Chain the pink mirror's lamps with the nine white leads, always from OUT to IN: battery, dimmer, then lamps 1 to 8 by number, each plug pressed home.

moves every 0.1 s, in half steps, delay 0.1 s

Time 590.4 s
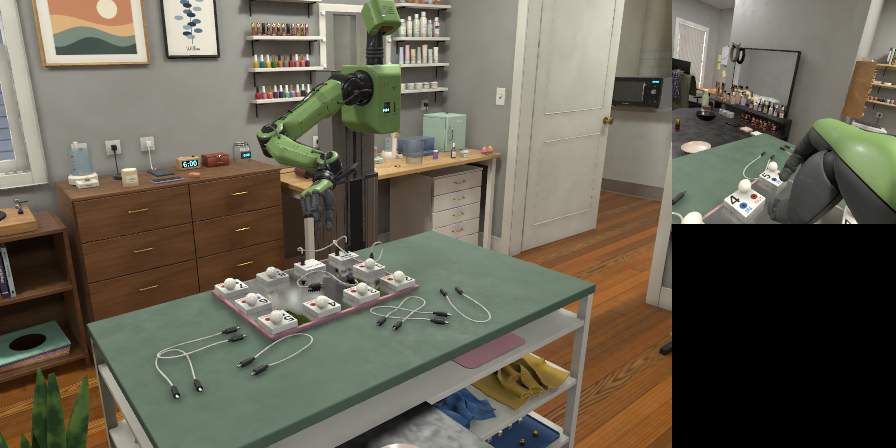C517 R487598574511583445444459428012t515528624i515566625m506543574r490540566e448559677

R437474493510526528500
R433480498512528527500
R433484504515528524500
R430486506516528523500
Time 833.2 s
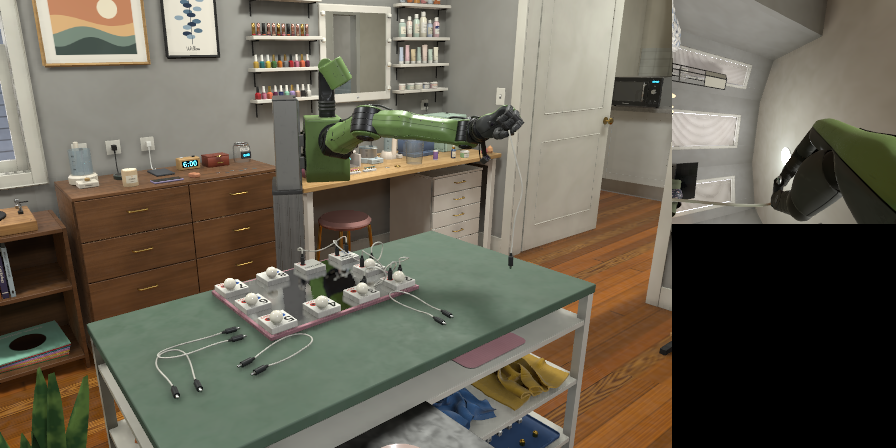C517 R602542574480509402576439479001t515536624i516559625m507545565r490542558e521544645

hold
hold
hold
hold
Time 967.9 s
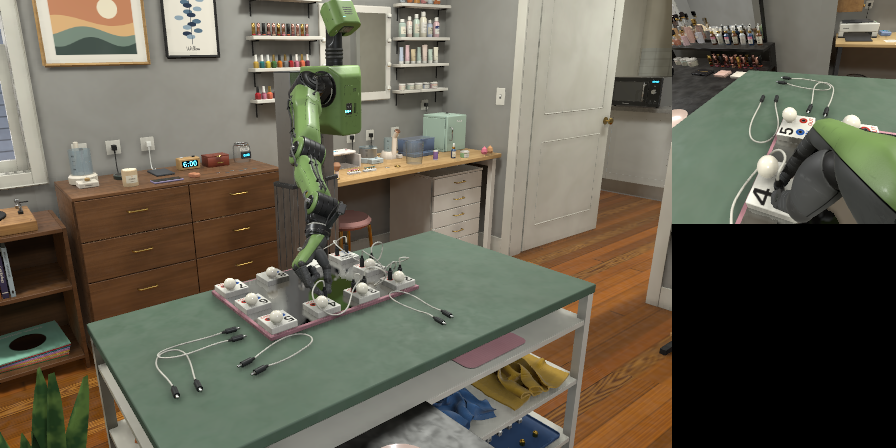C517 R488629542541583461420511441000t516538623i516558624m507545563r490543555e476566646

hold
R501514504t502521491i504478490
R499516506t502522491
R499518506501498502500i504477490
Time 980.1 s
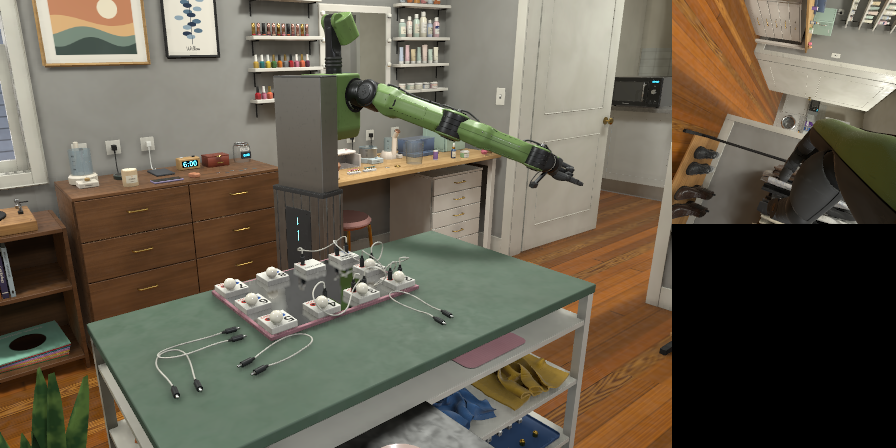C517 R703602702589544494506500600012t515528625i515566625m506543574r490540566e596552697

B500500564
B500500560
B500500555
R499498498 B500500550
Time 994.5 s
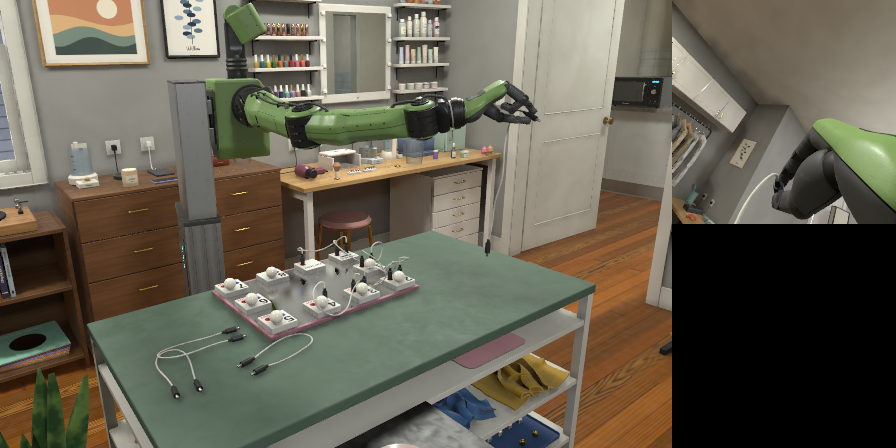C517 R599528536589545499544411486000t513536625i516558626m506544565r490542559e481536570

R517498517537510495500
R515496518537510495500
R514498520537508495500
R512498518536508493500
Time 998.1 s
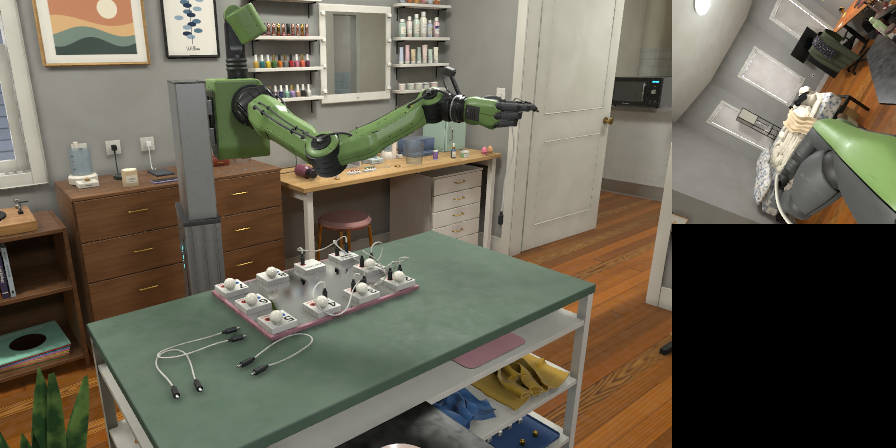C517 R606526559600498502502515401000t513536625i516558626m506544565r490542559e491555581

R488494495 B456501464
Ri501490497 B445502456
R486494496i501491497 B439502452
B439503451
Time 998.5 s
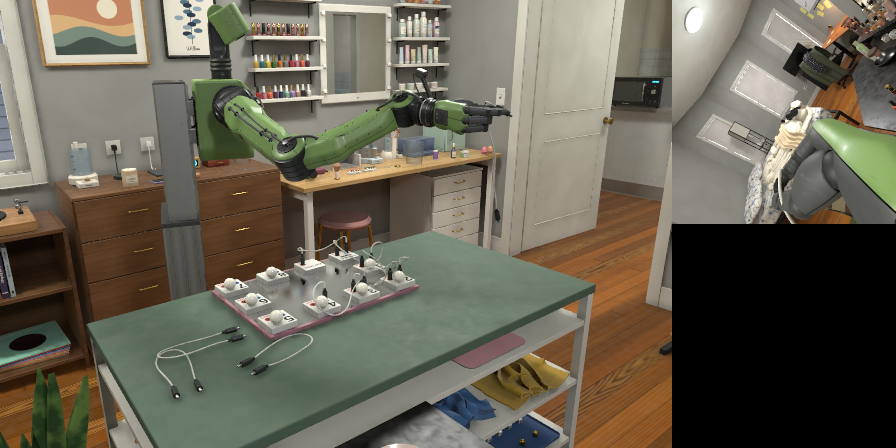C517 R579526537600498493493515401000t513536625i516558626m506544565r490542559e467555568

R503500503 B444502455
B454502463
B467501474
R509502505 B483500487
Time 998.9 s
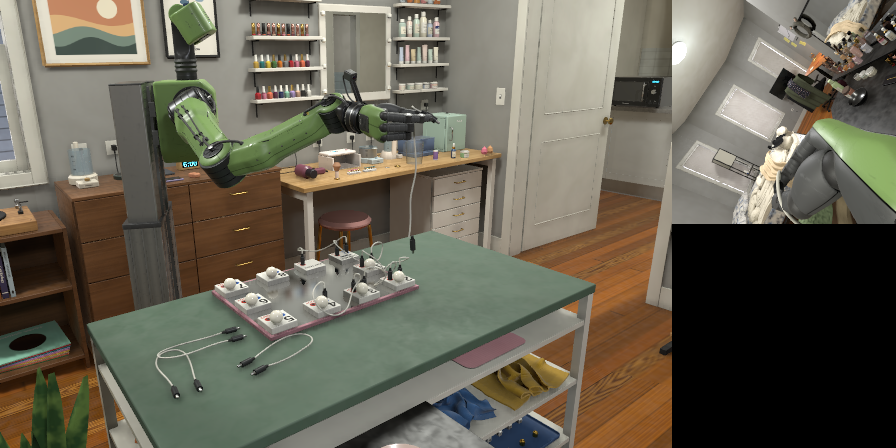C517 R536526509598498480481515403000t513536625i516557626m506544565r490542559e430555555

R511502507
hold
R508502504
hold
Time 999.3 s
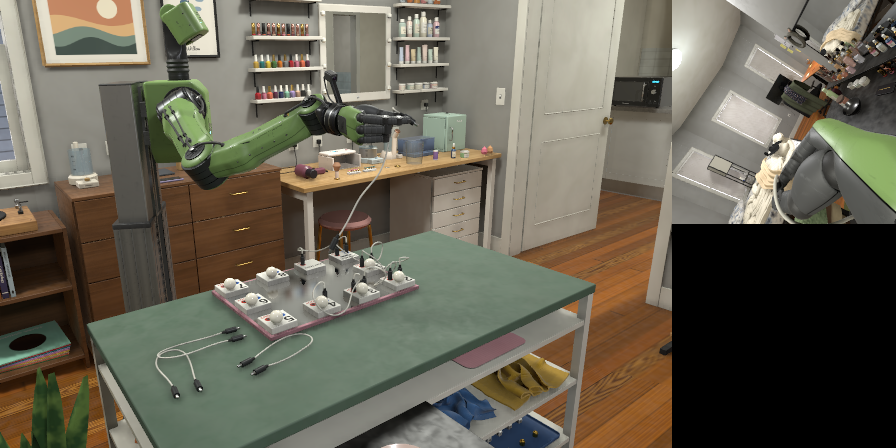C517 R530526505598498478479515403000t513536625i516557626m506544565r490542559e424555553

hold
hold
hold
hold
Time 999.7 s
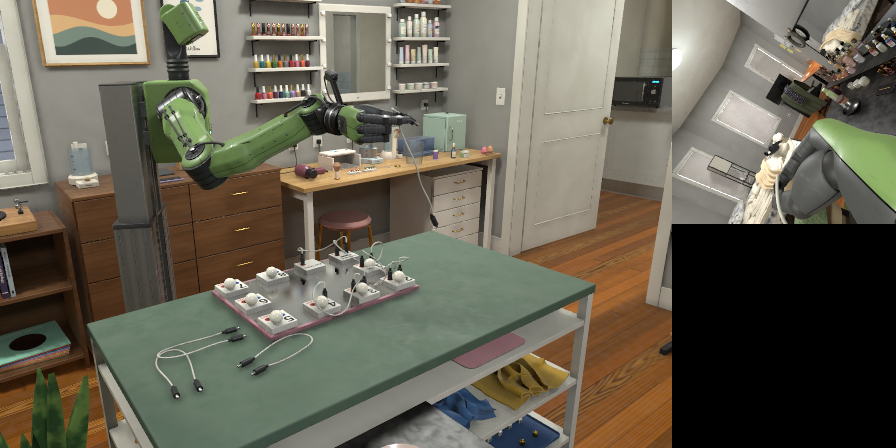C517 R530526505598498478479515404000t513536625i516557626m506544565r490542559e424555553

hold
hold
hold
hold
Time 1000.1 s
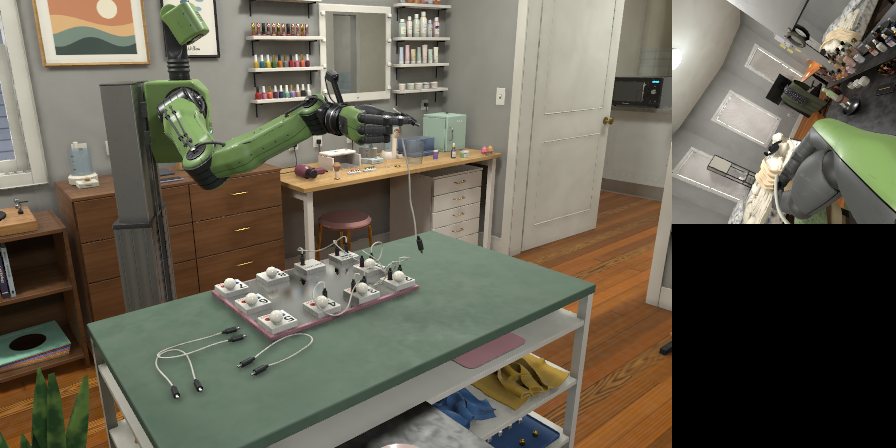C517 R530526505598498478479515404000t513536625i516557626m506544565r490542559e424555553

R501508502e500508500
R500518500e500518500
R500522500e500524500
R500514500e500516500
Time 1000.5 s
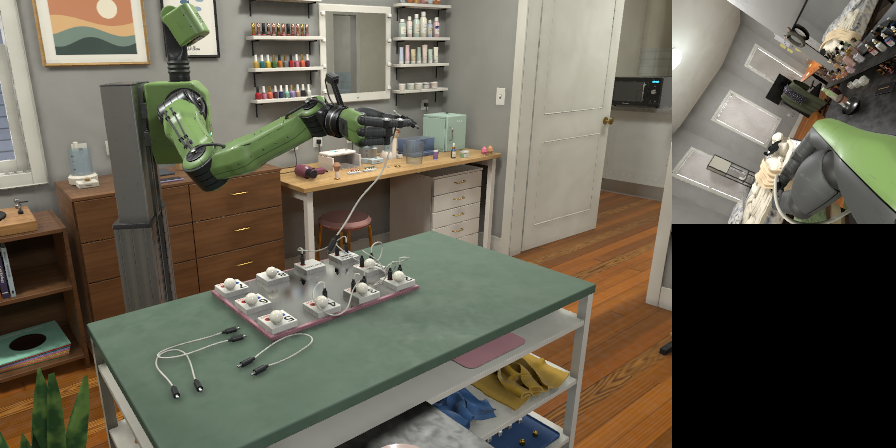C517 R530528505598498478479515404000t513536625i516557626m506544565r490542559e424557553

hold
hold
hold
hold
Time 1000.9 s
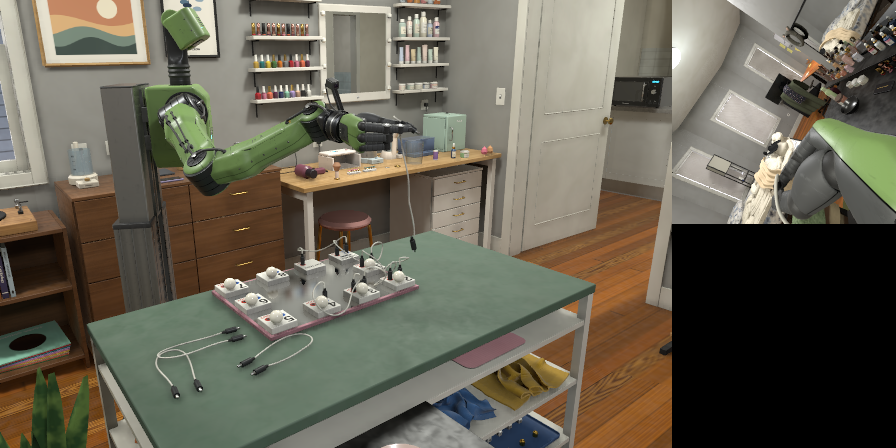C517 R530530505598498478479515404000t513536625i516557626m506544565r490542559e424559553

hold
hold
hold
hold
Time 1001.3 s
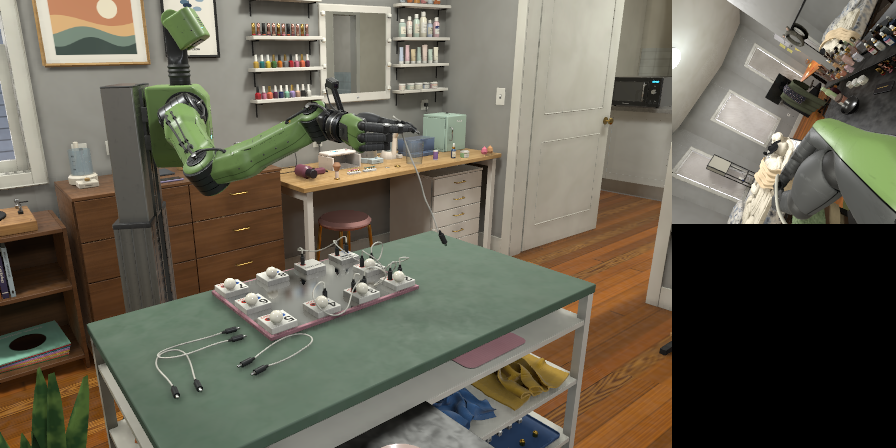C517 R530530505598498478479515404000t513536625i516557626m506544565r490542559e424558553

hold
hold
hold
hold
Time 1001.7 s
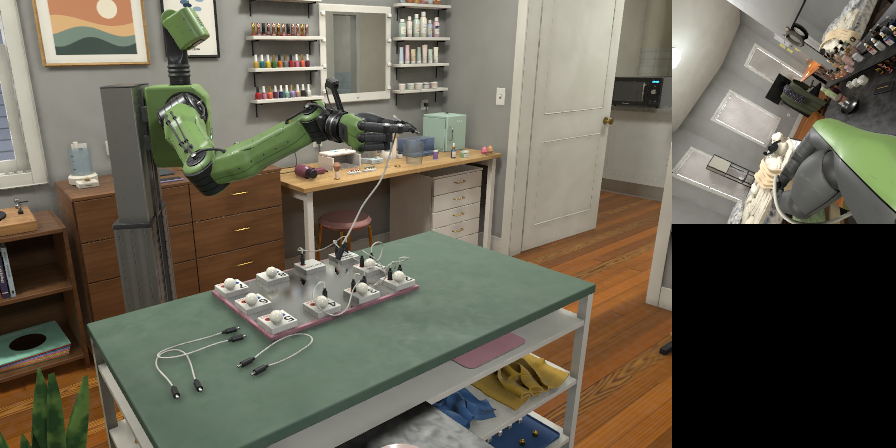C517 R530530505598498478479515404000t513536625i516557626m506544565r490542559e424559553

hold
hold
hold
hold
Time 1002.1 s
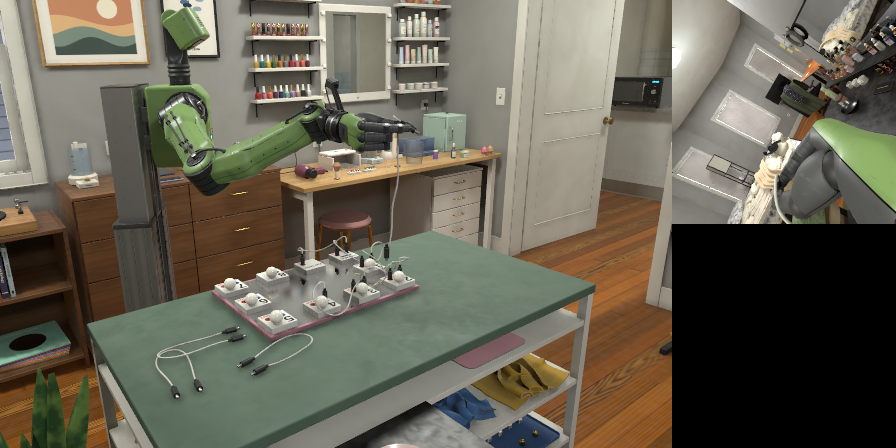C517 R530530505598498478479515404000t513536625i516557626m506544565r490542559e424559553

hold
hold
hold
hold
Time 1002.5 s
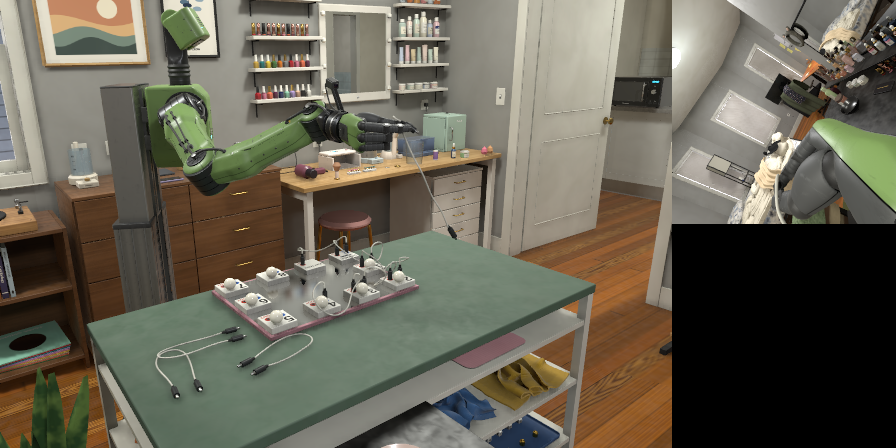C517 R530530505598498478479515404000t513536625i516557626m506544565r490542559e424559553

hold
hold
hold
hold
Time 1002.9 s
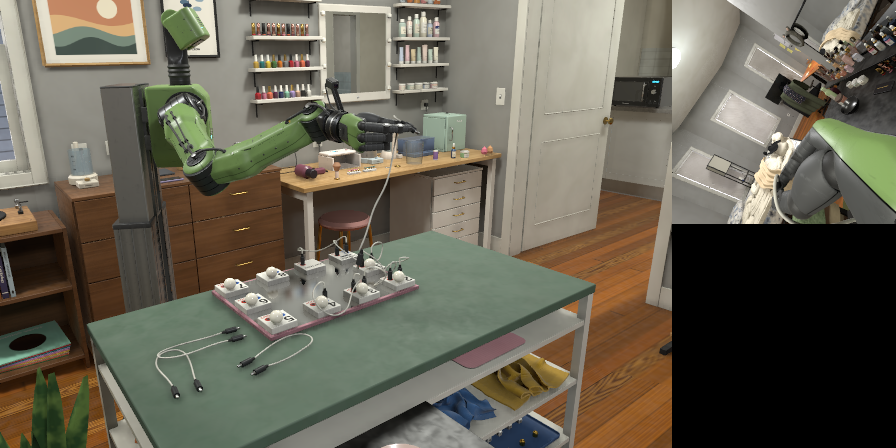C517 R530530505598498478479515404000t513536625i516557626m506544565r490542559e424559553

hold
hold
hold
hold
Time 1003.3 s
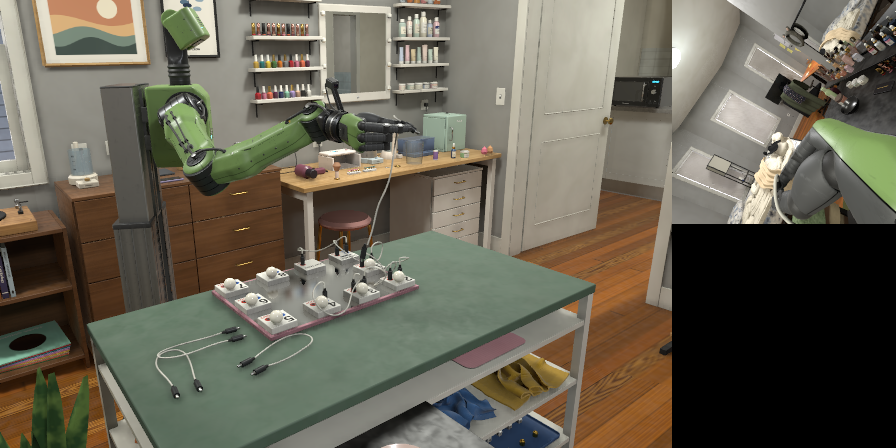C517 R530530505598498478479515404000t513536625i516557626m506544565r490542559e424559553

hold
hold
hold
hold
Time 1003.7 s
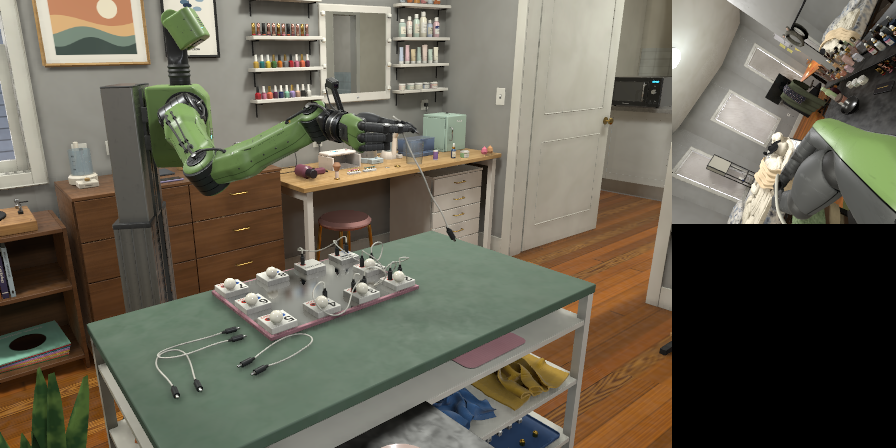C517 R530530505598498478479515404000t513536625i516557626m506544565r490542559e424559553

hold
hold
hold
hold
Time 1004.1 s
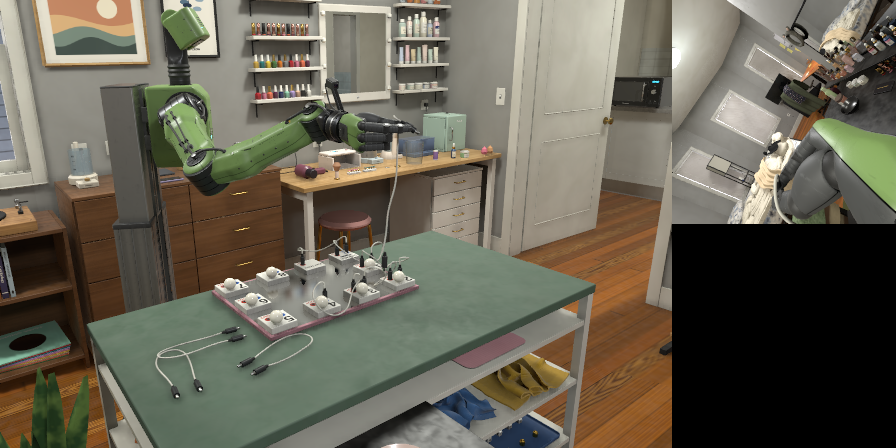C517 R530530505598498478479515404000t513536625i516557626m506544565r490542559e424559553

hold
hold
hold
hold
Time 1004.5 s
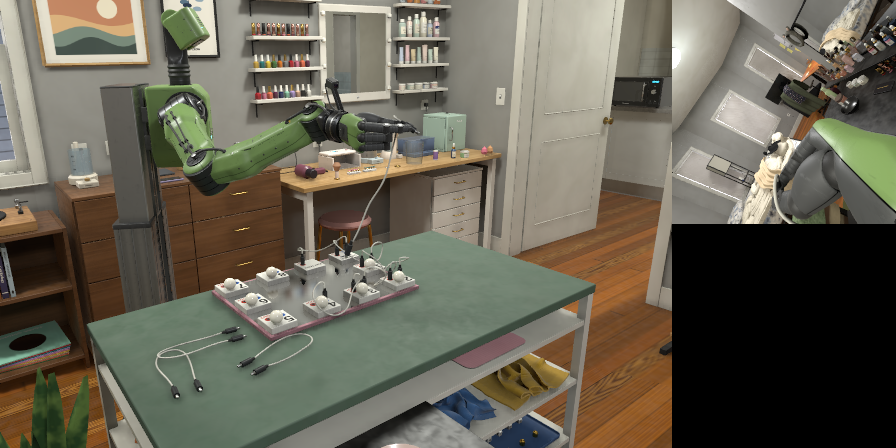C517 R530530505598498478479515404000t513536625i516557626m506544565r490542559e424559553

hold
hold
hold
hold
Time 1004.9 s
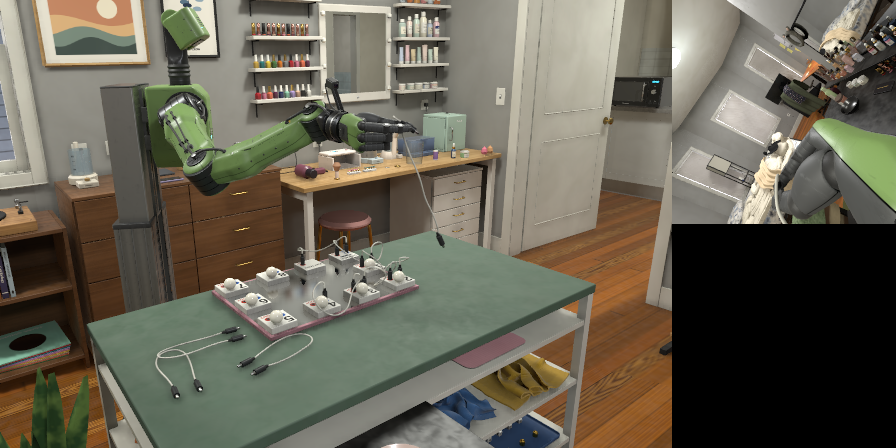C517 R530530505598498478479515404000t513536625i516557626m506544565r490542559e424559553

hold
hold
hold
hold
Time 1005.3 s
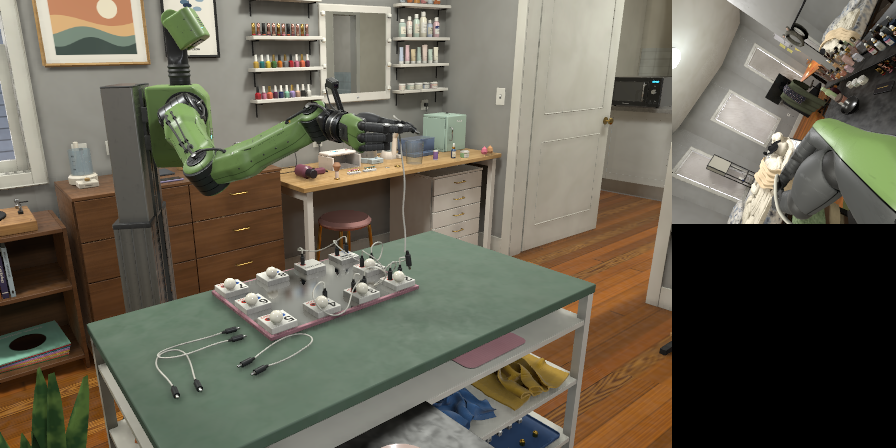C517 R530530505598498478479515404000t513536625i516557626m506544565r490542559e424559553

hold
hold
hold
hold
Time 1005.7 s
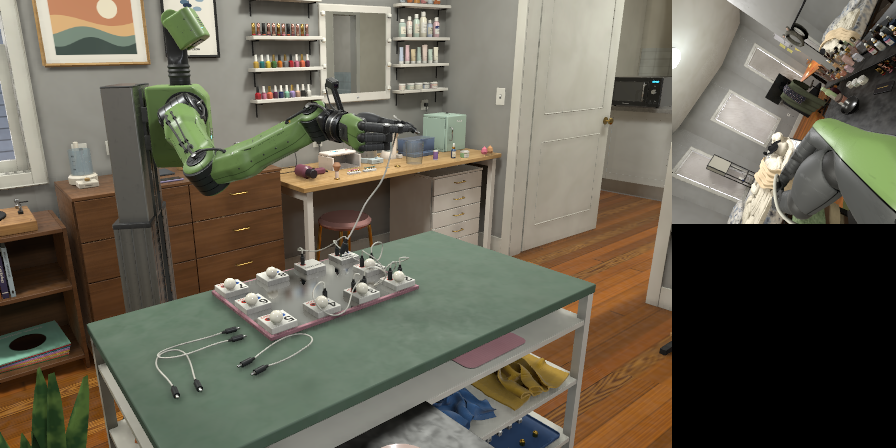C517 R530530505598498478479515404000t513536625i516557626m506544565r490542559e424559553

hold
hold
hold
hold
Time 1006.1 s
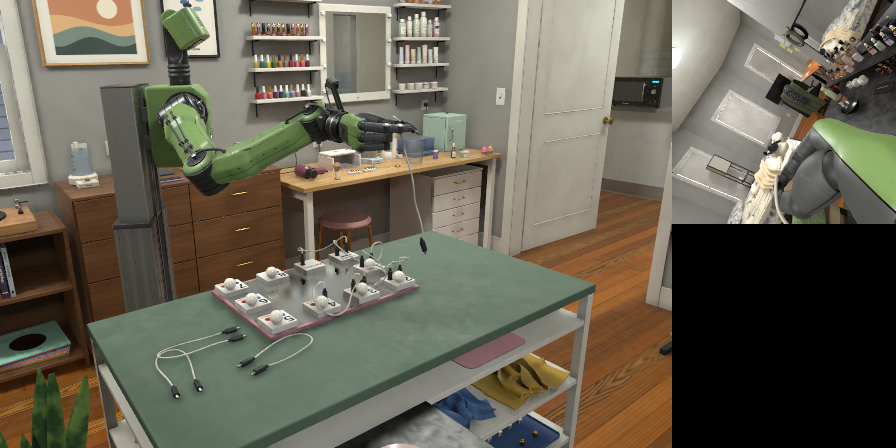C517 R530530505598498478479515404000t513536625i516557626m506544565r490542559e424559553

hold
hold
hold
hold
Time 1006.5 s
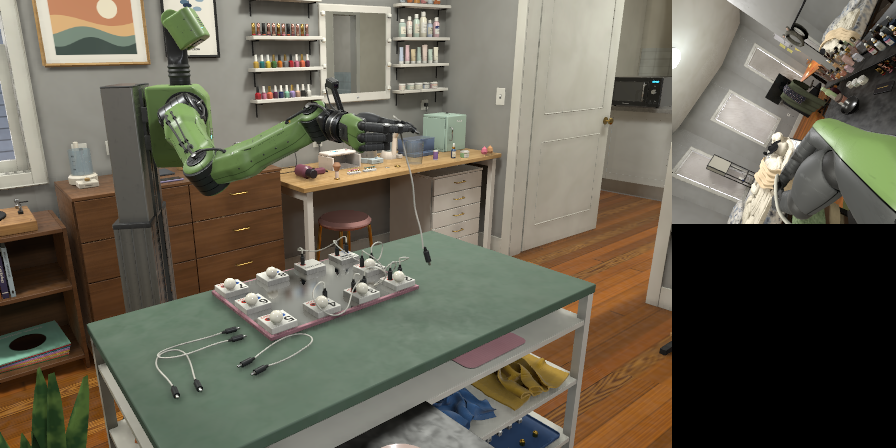C517 R530530505598498478479515404000t513536625i516557626m506544565r490542559e424559553

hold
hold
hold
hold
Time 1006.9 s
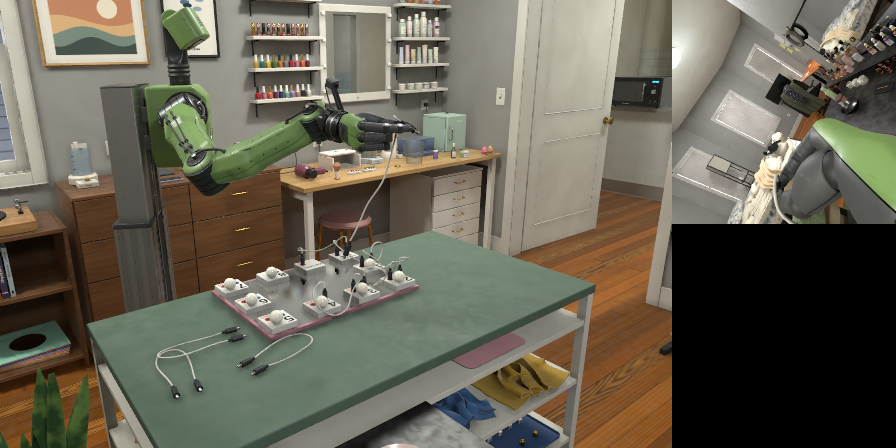C517 R530530505598498478479515404000t513536625i516557626m506544565r490542559e424559553

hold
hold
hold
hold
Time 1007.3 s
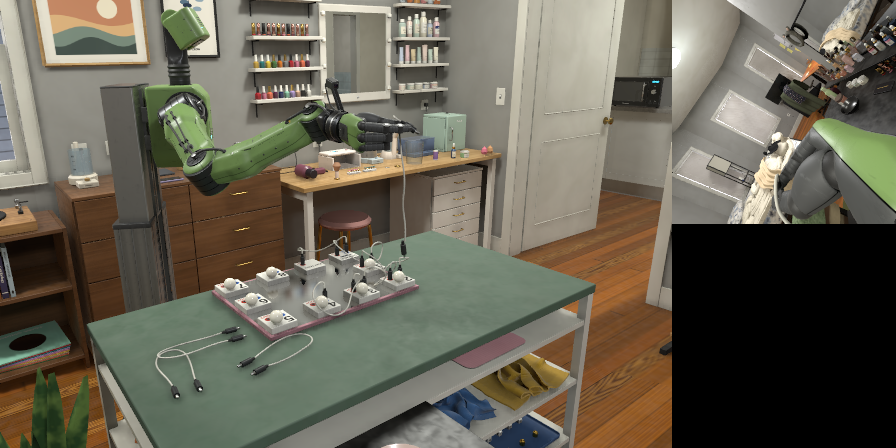C517 R530530505598498478479515404000t513536625i516557626m506544565r490542559e424559553

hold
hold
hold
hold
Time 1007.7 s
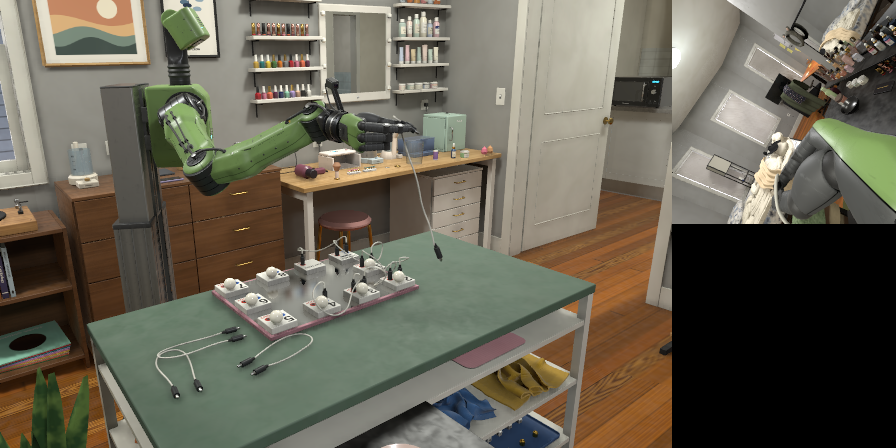C517 R530530505598498478479515404000t513536625i516557626m506544565r490542559e424559553

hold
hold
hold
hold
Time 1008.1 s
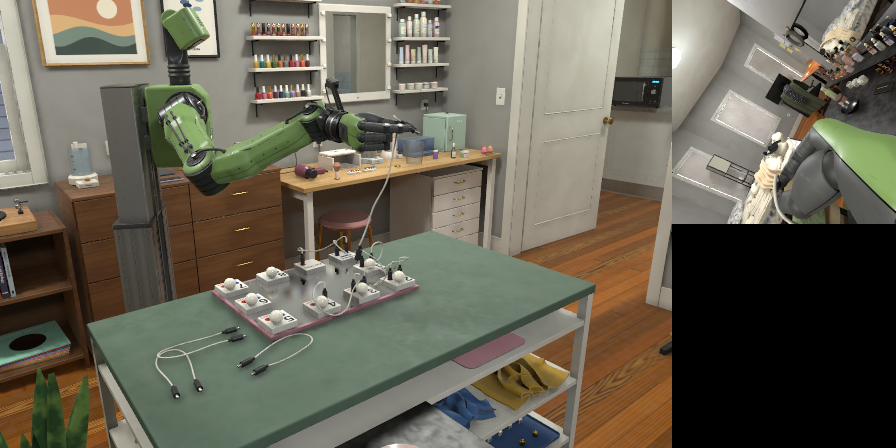C517 R530530505598498478479515404000t513536625i516557626m506544565r490542559e424559553

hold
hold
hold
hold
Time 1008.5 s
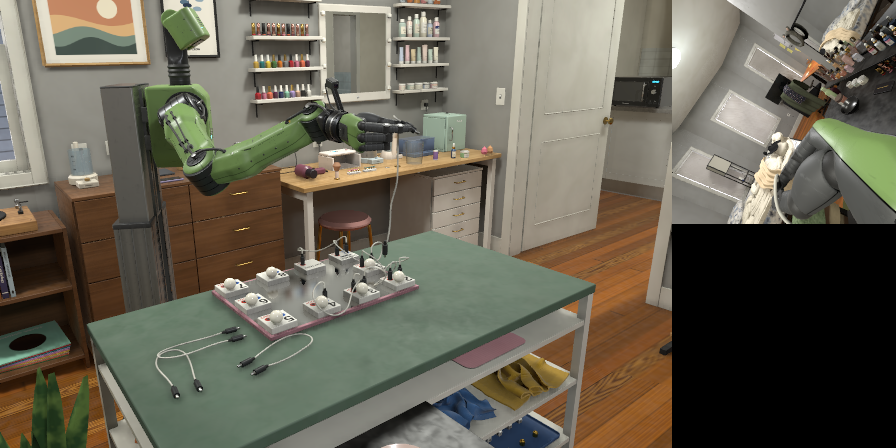C517 R530530505598498478479515404000t513536625i516557626m506544565r490542559e424559553

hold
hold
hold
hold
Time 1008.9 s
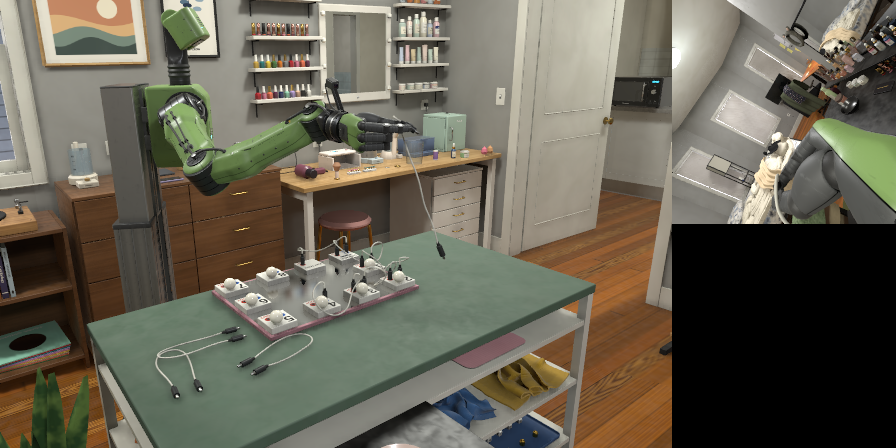C517 R530530505598498478479515404000t513536625i516557626m506544565r490542559e424559553

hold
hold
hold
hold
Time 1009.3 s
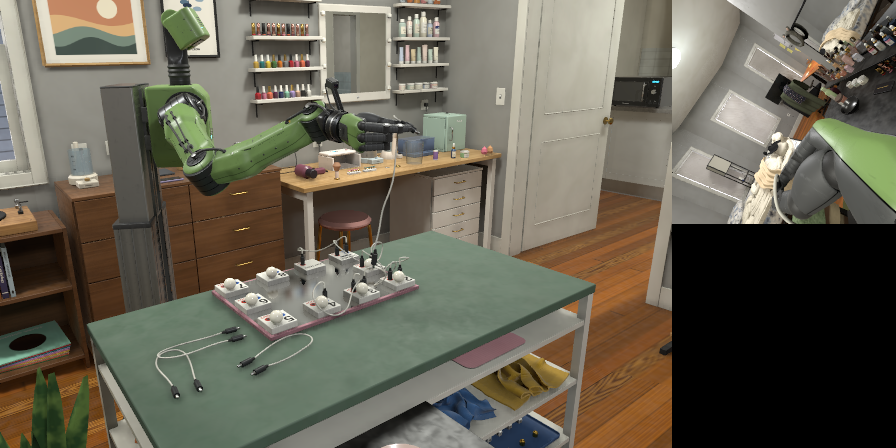C517 R530530505598498478479515404000t513536625i516557626m506544565r490542559e424559553

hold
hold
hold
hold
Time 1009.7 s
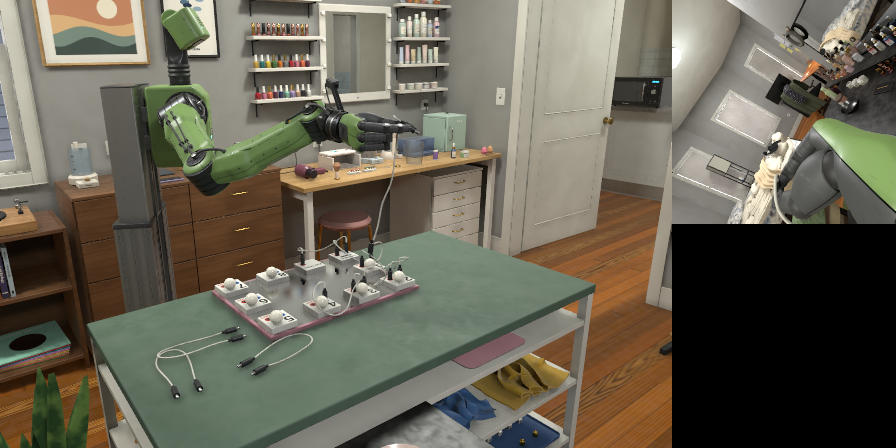C517 R530530505598498478479515404000t513536625i516557626m506544565r490542559e424559553

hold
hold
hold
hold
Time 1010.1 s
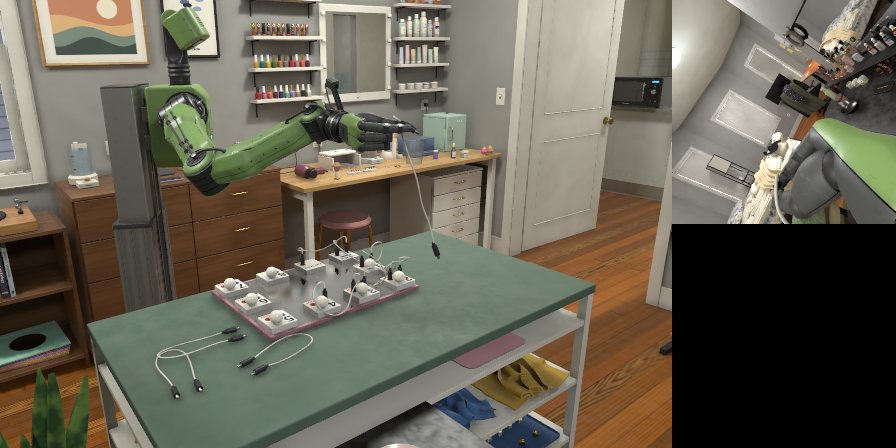C517 R530530505598498478479515404000t513536625i516557626m506544565r490542559e424559553

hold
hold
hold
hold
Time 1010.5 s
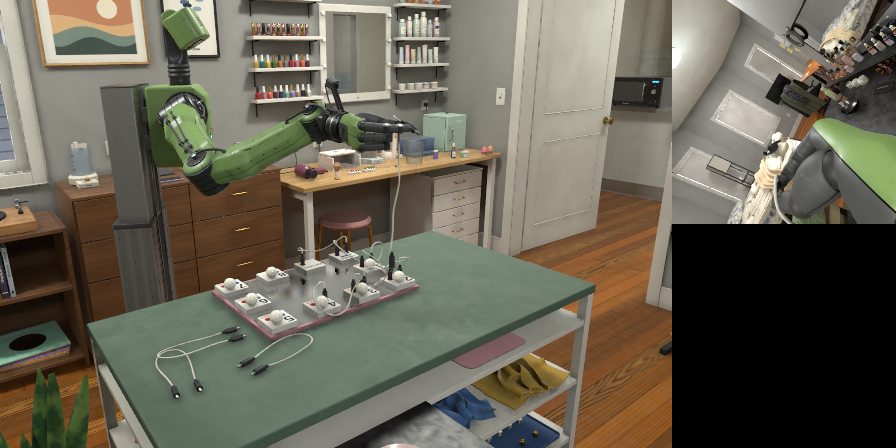C517 R530530505598498478479515404000t513536625i516557626m506544565r490542559e424559553

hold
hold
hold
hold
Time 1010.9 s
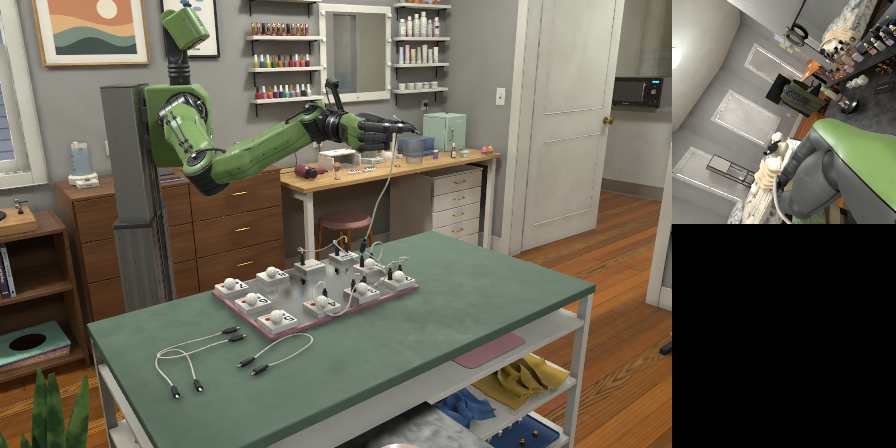C517 R530530505598498478479515404000t513536625i516557626m506544565r490542559e424559553

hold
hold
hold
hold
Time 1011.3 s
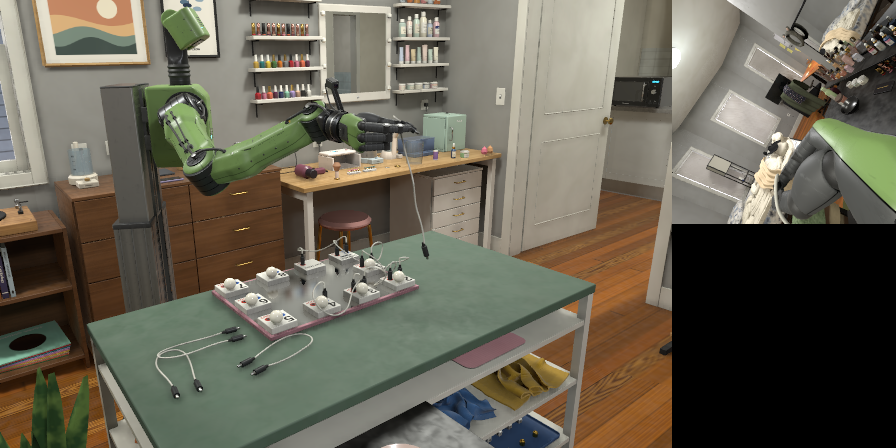C517 R530530505598498478479515404000t513536625i516557626m506544565r490542559e424559553

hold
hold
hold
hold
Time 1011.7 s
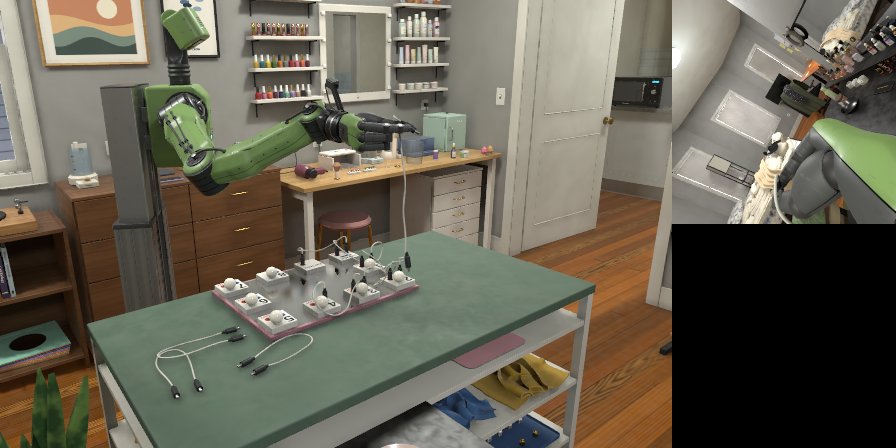C517 R530530505598498478479515404000t513536625i516557626m506544565r490542559e424559553

R506502492505500496500
R513506484509500492500
R520512481512498490500
R523516478514498489500
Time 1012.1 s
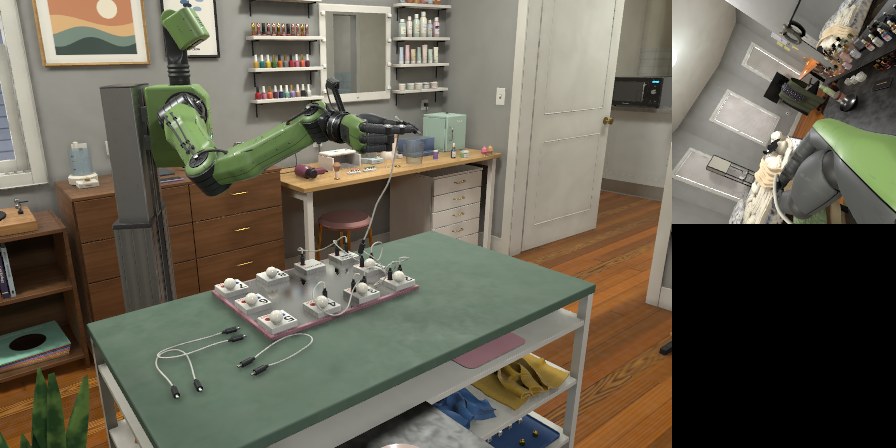C517 R531530503598497478479519404000t513536625i516557626m506544565r490542559e426559555

R524522475517500489500
R524530475518500490500
R523544484519502495500
R519558489518502500500
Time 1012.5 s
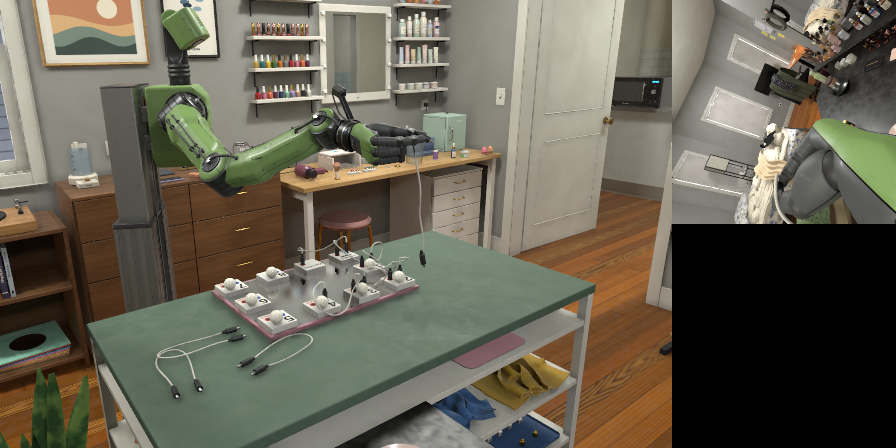C517 R536535498597491478482531407000t513536625i516557626m506544565r490542559e432561559

R515572493516504507500
R511578494516504510500
R509566495515504508500
R508546494513504503500
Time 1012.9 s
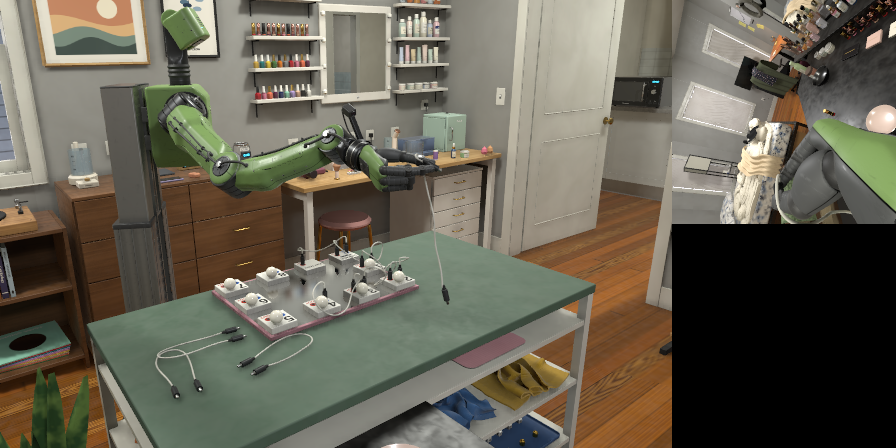C517 R540549496597497475479541412000t513536625i516557626m506544565r490542559e437563563

R507526496508502501500
R502512499
R500504500
R498504501500500503500
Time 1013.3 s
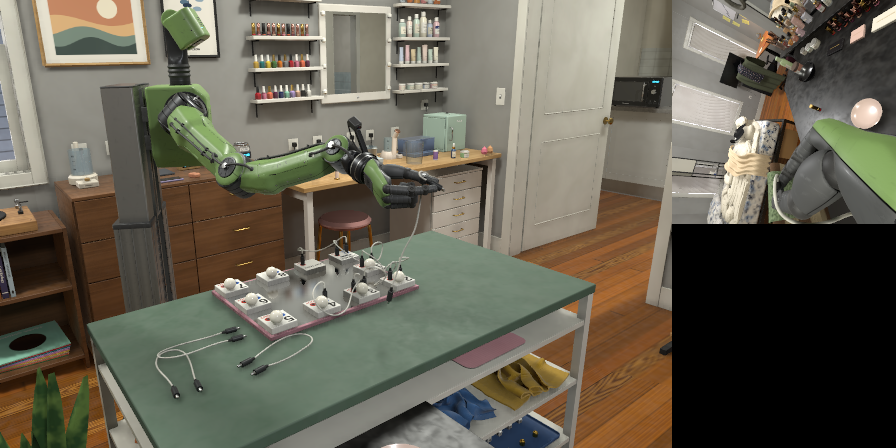C517 R541556495596500473477546415000t513536625i516557626m506544565r490542559e439564565

R500504500
R501506502
R500506500
R498506501501500502500
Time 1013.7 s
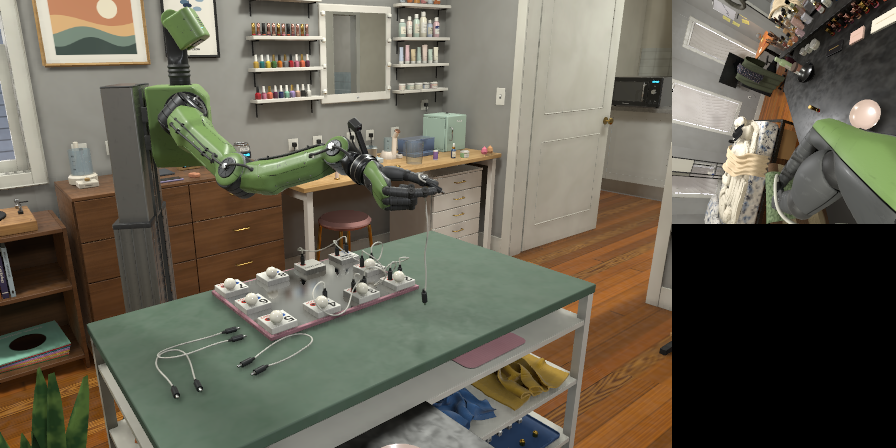C517 R541557495596501474476546415000t513536625i516557626m506544565r490542559e439564565

R498506501
R501506502
R500506500
R500504500
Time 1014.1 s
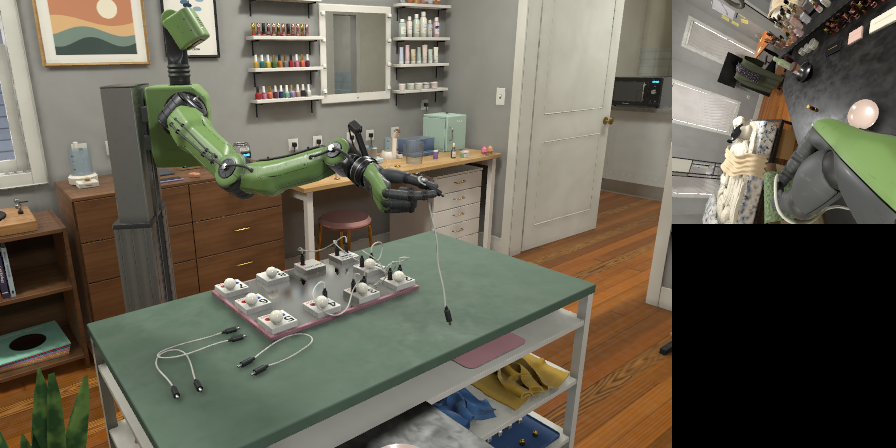C517 R541558495596502473476546415000t513536625i516557626m506544565r490542559e439564565

R498506501501500502500
R498506501
R501506502
R500504500501500502500
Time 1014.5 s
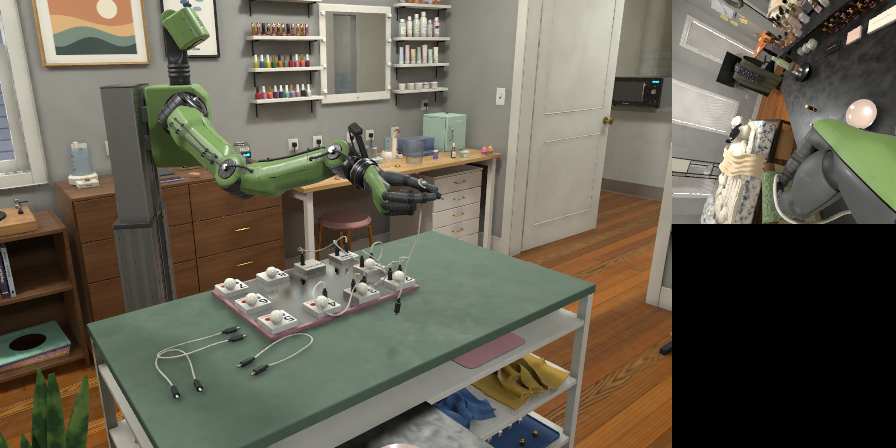C517 R541560495596503473475547415000t513536625i516557626m506544565r490542559e439565565

R500504500
R498504501
R498506501
R497508503500500503500
